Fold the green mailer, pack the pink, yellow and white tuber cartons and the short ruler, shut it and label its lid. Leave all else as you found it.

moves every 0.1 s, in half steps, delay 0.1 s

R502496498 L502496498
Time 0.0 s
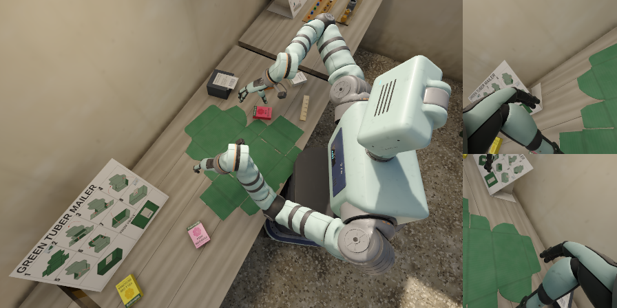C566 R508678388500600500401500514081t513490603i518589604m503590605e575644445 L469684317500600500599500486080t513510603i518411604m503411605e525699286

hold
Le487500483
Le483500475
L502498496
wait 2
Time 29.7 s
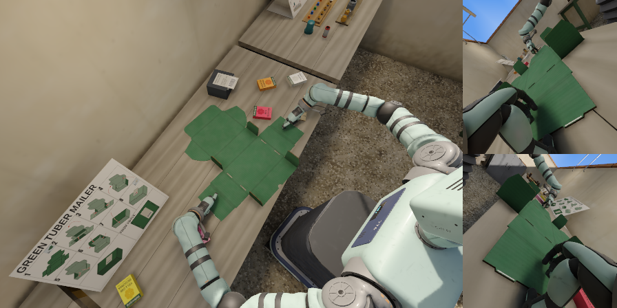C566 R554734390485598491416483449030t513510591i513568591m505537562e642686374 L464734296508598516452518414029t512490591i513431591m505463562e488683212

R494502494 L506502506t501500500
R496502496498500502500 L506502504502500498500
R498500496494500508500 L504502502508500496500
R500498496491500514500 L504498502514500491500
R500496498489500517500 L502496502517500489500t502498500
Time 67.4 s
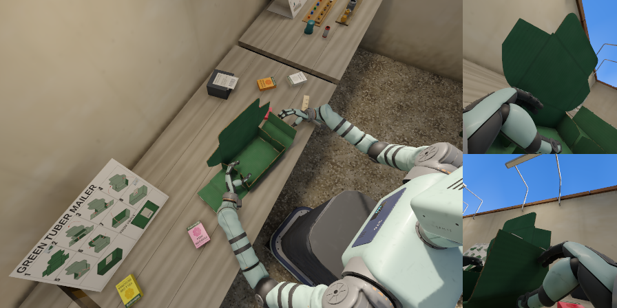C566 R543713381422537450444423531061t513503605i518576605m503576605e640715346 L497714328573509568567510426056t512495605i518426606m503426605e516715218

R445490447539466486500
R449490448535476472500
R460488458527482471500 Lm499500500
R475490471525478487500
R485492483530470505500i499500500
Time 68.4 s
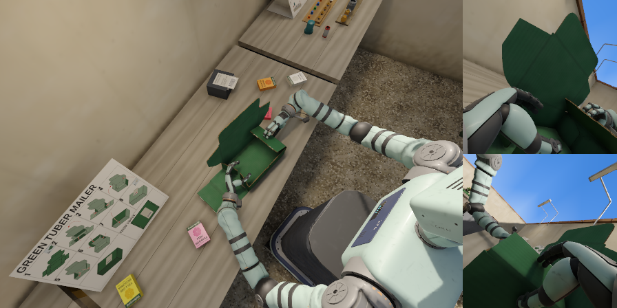C566 R528711365451570448446429454061t513503605i518576605m503576605e619701361 L497714328573509568567510426056t513495604i518426606m504426605e516715218

Lm499501500
hold
R500498496502500498500i500498500m500498500
R502504494515498489500t500505500i500495500m500495500
R502510494531494480500t500508500i500495500
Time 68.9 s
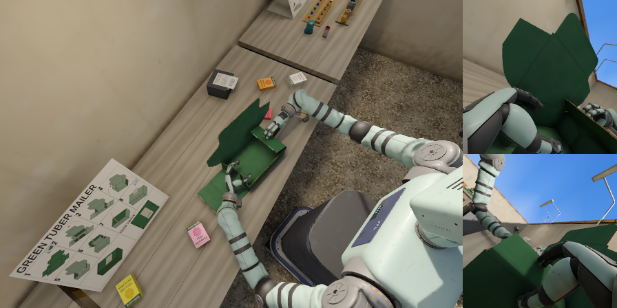C566 R528711365453573450446431452061t513503605i518575605m503576606e619701361 L497714328573509568567510426057t513496605i518426606m504426605e516715218

R500510492537494474500i500495500 Lm498501500
R496508490535498470500t500501499i500495500m500495499
R494508490532500468500t500502499
R494508492532500468500m500495500
R494512492531498470500m500499500
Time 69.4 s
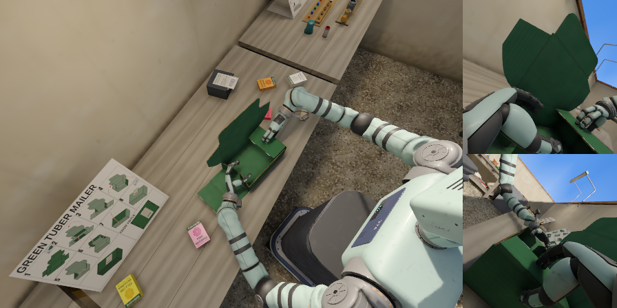C566 R528715364477594476434466433048t513510604i517569605m503571605e619694366 L497714328573509568567510426056t513495605i518426606m503426605e516715218

R494516492527498473500t500507500i500495500m500498500
R496518494519500481500
R498520498511500489500t500499500i500501500m500498500 Lt494500499
R500522498
R500520498t499496500i501504500
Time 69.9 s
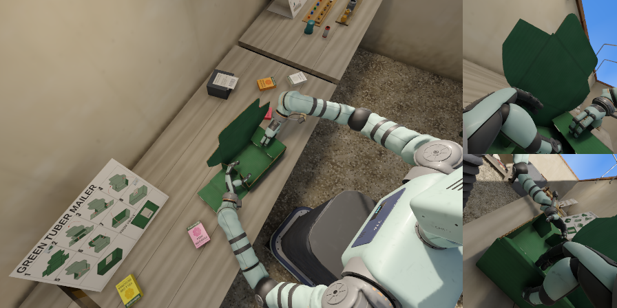C566 R527720363495600494430492429042t513513604i517566605m503569605e614688369 L497714328573509568567510426056t513495605i518426606m503426605e516715218

R500512498t500498500
hold
R502500500t500501500
Lm499501500
Rm500499500
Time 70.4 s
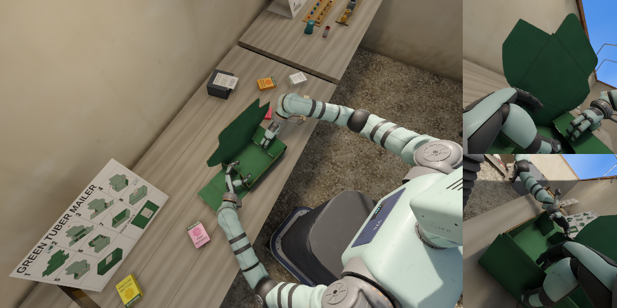C566 R527723363494600494430492429046t513510604i518569605m503568605e614689368 L497714328573509568567510426055t513495604i518426606m503426605e516715218

Rt500503500i499498500m500500501
Rt500505500i499495500
Rt500501500i500498500 Lt495502500
Rt500507499i500496500m500497499
Rt500508499i500496500 Lm500501500
R502500500t500509499i500495500m500496499 Lm500501499
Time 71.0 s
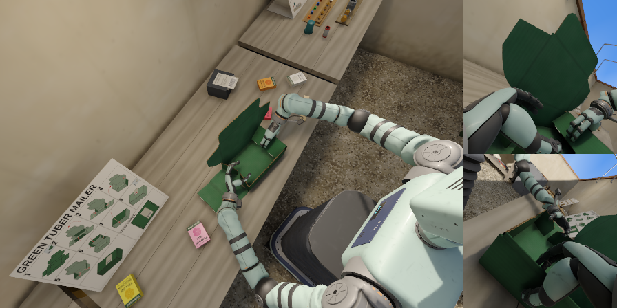C566 R527723363494600494430492429043t513512604i518567605m503568606e614689368 L497714328573509568567510426056t512496605i518426606m503426605e516715218

R502502502t501510499i500494499 Lt495500499
R504504502498500502500t501511499i500493499m500496500
R504504502t501511499i500493499m500496500 Lm499500500
R504506502t501511498i500492499m500496499
R504506502t501512498i499492499m500495499 Lm499500501
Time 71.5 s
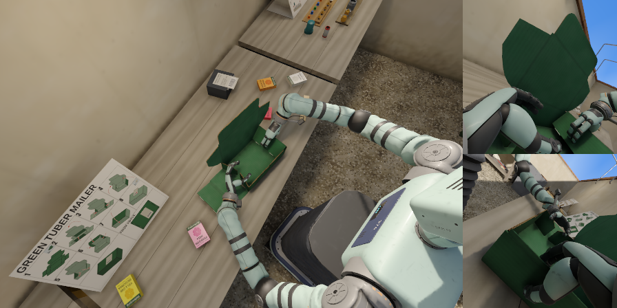C566 R528723364494600493430490429032t513518604i518562605m503564605e614690368 L497714328573509568567510426055t513495604i518426606m504427604e516715218

R504504502498500502500t501512497i499491498m500495499 Lm499500501
R502504502t501511498i500491499m500496500
R502506502t501512498i500490498m500495500
R504508504t501512497i500489497m500495499
R504510504498500502500t501514497i499487497m500494499
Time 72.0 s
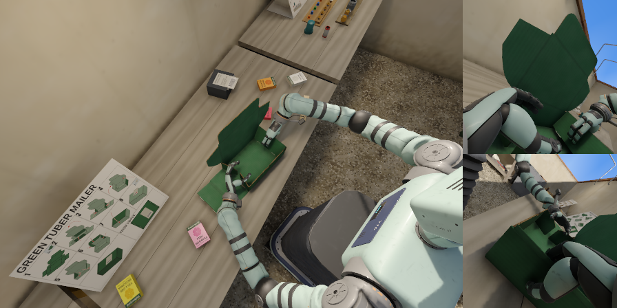C566 R529725365493599492430489429023t513524603i518559605m503560605e615691368 L497714328573509568567510426056t513495604i518426606m504426605e516715218

R504510504t501513496i499486496m500493498 Lm498501500
R506510504t501513496i499486496m500492498
R506510504498502500500t501514496i500485496m500492498 Lt495502499
R504510504i500485495
R504510504498500502500t502513496i500484495m501492497
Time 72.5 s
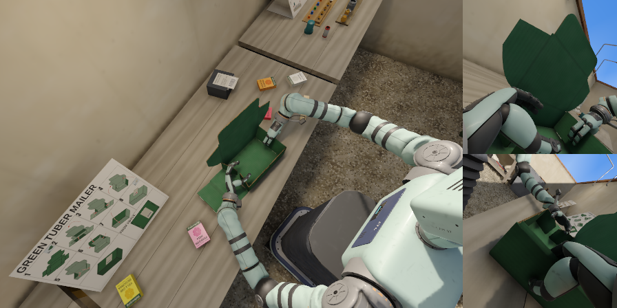C566 R530726366491599491430487429014t513530602i518556605m503557604e617692367 L497714328573509568567510426056t513495604i518426606m503426605e516715218

Rt502513495i499484494m501491497
R502508500t502514495i499483494 L504502500
R504516500498500502500 L504500500
R504524502496500504500t501514495i499483494m500492497 L504496500
R504528500496500502500t502516494i498483493m500491497 Lt496503500
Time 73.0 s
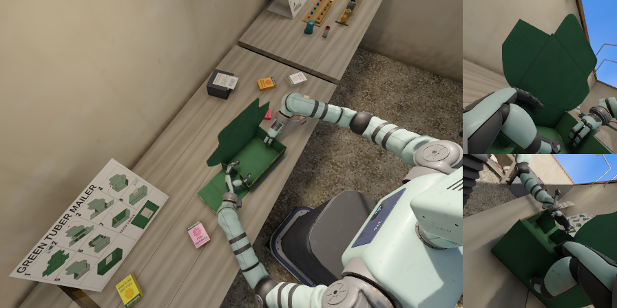C566 R530727367489599489430485430007t513533601i519552604m504553603e617693367 L497714328573509568567510426056t512495604i518426606m503426605e516715218

R502528498t503519491i498486494m500494498 L502498500m500501500
R500530498502500496500 Lt499503500
R498530498506500494500t504521490i500485494 Lm501501500
R498528496506498492500 Lt500501500
R498528496504498494500t504521490i499483493m500493498 Lt501501500m501500500
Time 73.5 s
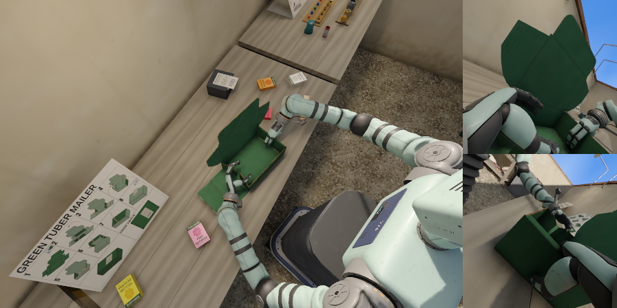C566 R530729367489599489430485430003t513535600i517550603m504551603e617693366 L498714328573509567567510426057t510497604i518426606m503427605e516715218

R498528496504500496500 Lt501500500
hold
Lt501499500
hold
Lt502499500
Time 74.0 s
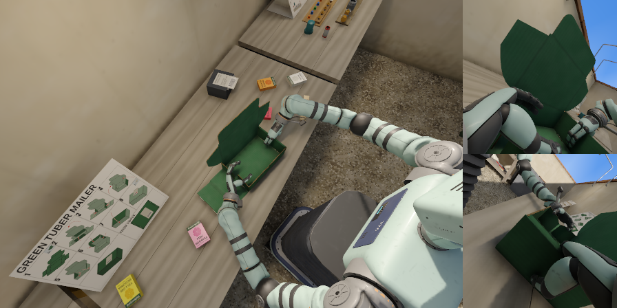C566 R531729367490599491431487429003t512535601i514550603m504551603e617693366 L498714328573509567567510426057t511497604i518426606m504427605e516715218

Lt501499500
L496500502
L492502502
L492502502
hold
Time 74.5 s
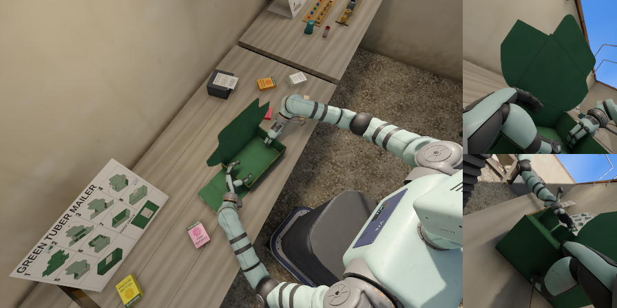C566 R531729367490599491431487429003t512535601i514550603m504551603e616693366 L497714328573509567567511426056t512496604i518426606m504427605e516715218

hold
Rt503519491i503484494m500494498
Rt501508497i501494498m500497499
Rt500499500i499500500m500501500
Ri498501500
R498524496t500499500i499502500m500502500
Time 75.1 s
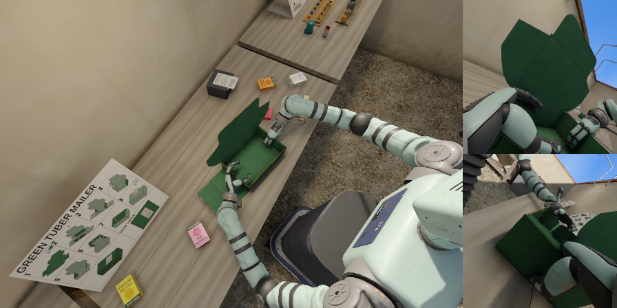C566 R530730367490599491431487429005t513534601i515551604m504552603e616693366 L497714328573509567567511426056t512496604i518426606m504427605e516715219

R500522496502500496500i499501500m500501500
Ri499500500m500499500
R500524496500500498500i500498500m500499500 Lm500499500
R498528496 Lt500499500
R498532496
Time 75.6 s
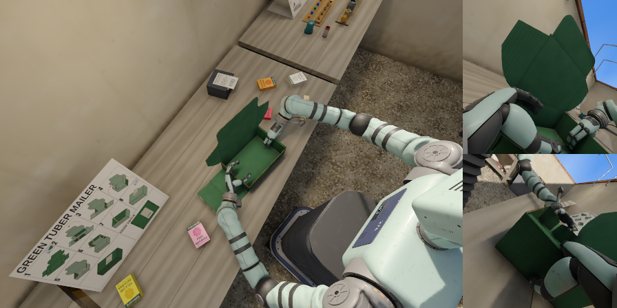C566 R530730366490599490430486430008t512532601i514551604m504552603e616693366 L497714328573509567567511426056t513496604i518426606m504426605e516715219

R500534496504500494500
R500534496506500492500t500503499
R500534496508500492500
R498534496507500490500t500504499
R498532496509500488500
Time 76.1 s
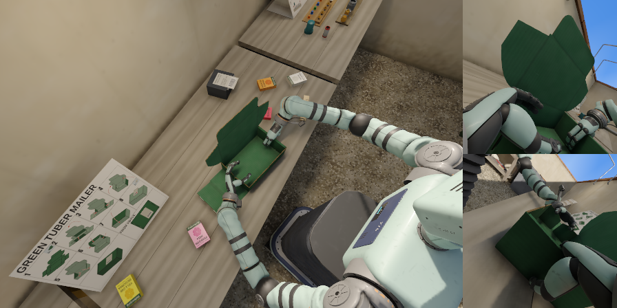C566 R530730366491599492430488430008t512531601i514551604m504552603e616693366 L497714328573509567567511426056t513495604i518426606m504426605e516715219

R498522496t501504499
R498506498504498494500
R500498500t501506498 Lm500501500
R502498498500500500500
Rt500507497
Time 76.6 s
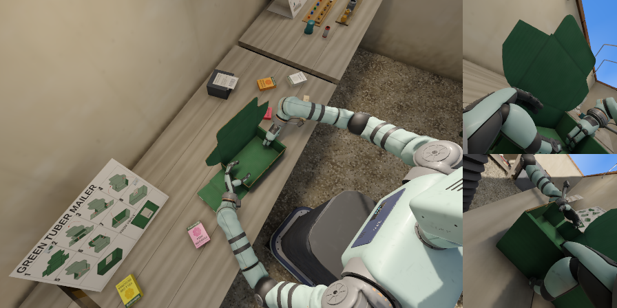C566 R530731366497600496430495429009t512530602i514550604m504552603e615692367 L496714329573509568567510426056t513495604i518426606m504426605e516715218

R502500498 Lt499500500m499500500
Rt501507497
Rt501507497i500500499 Lt499502500i500499500m499498500
Rt501508497 L498488494t500504500i500498500m499497500
L491476488t500504500m499496500
L472466469498498500500t500502500m500498500
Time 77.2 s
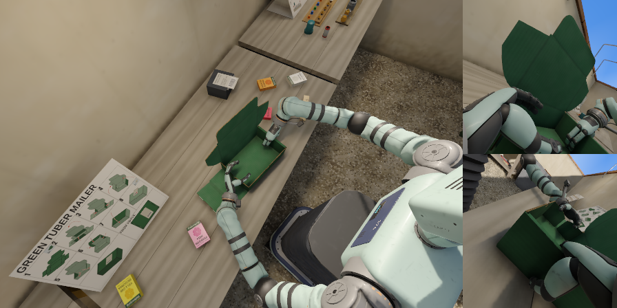C566 R530731366497600496430495429008t512531601i514551603m504552603e615692367 L496713328573509567567510426058t512496604i518425606m503425605e516714218

Rt501508497i499499500 L455462448496494502500
Rt501508497 L445476435488488509500
L442494429481482513500
Rt501509497i500499500 L442506427477476515500t500499500
L444512429475474515500
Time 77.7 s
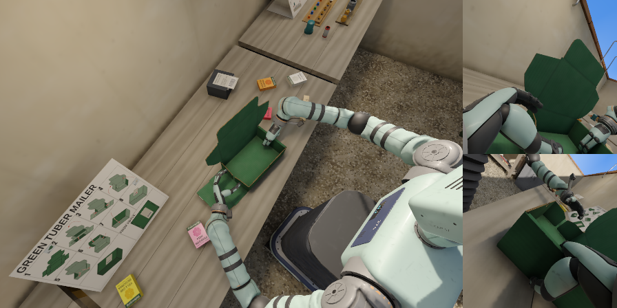C566 R530731366497600496430495429008t512531601i513551603m503552603e615692367 L484708314566520573573508432062t512498604i518424606m503423605e508707203

L446514429473474515500
Rt501509496 L447514431473474517500
L445514431475474517500
Ri501499500 L445518433475474515500
L449530442475476515500
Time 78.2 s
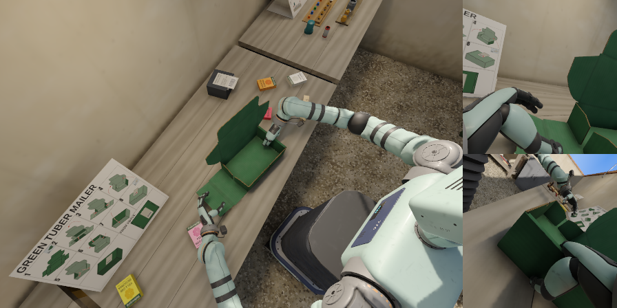C566 R530731366497600496430495429007t512533601i513551604m503552603e615692367 L467713295541547578587506451061t512498604i518424606m503423605e503691184

L452546456479480513500
Ri500498499 L459566480486488509500
L472580505494494504500
L501558526502496500500
L530522539506496500500
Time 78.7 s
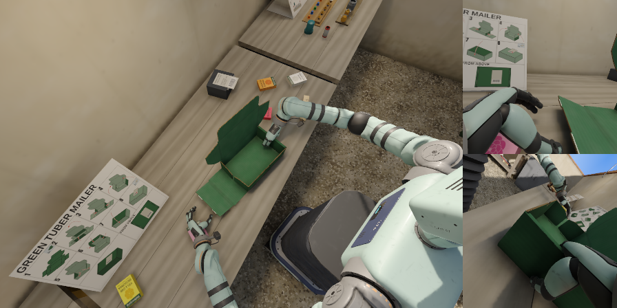C566 R530731366497600496430495429006t512533601i514551603m504552603e615692367 L454729286525562575593508463061t512498604i518424606m503423605e504692183

L536502538504502494500
L532498534501514486500m500501500
Rt502508497i500497500 L521496529499528484500m499502500e455464522
L515494523497540488500e470488536
L517486517508536500500
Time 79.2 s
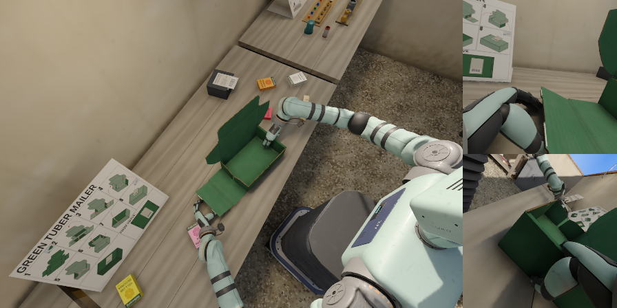C566 R530731366497600496430495429006t512533601i514551604m504553603e615692367 L461731295536558573589502455061t512498604i518424606m505422605e502694189

Ri500497499 L522476507523518517500m498502501
L520468501532504530500m500500501
L518466503534498536500
L518466509534502536500i500499500m501499500
Rt501507497 L519466515532510532500
